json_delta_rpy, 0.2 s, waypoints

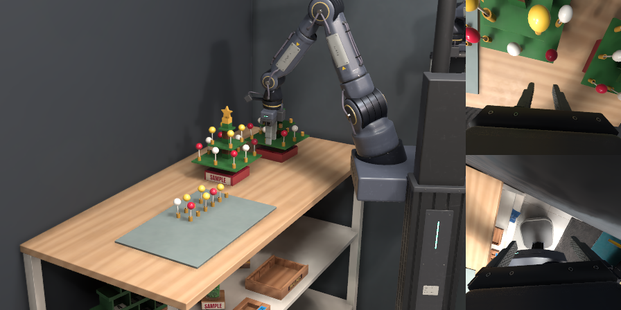R 358 -119 360, 0 0 -100, 0 -100 0, 110. L 221 507 154, 8 2 -100, 95 -31 7, 37. Base. Camera -2098 464 962, 93 7 -35, 8 -100 0

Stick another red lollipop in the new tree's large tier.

{"right": {"position": {"x": -0.2, "y": 0.0, "z": 0.0}, "rotation": {"roll": 0.0, "pitch": -0.1, "yaw": 0.0}}, "left": {"position": {"x": -51.1, "y": 27.4, "z": -10.7}, "rotation": {"roll": 0.5, "pitch": 1.1, "yaw": 7.0}}}
